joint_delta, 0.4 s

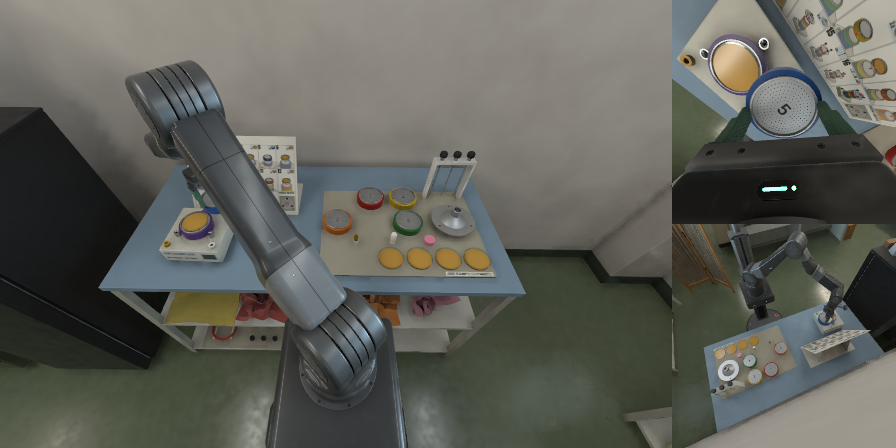R joints -45 58 57 0 64 -9, 561 412 957, 0 0 -100, 82 -58 0, 96. Torso joints 533. Base. Head 1 49. Camera -90 4 1571, 65 1 -76, 2 -100 0

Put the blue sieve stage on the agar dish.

R430558426500516575492 E499500
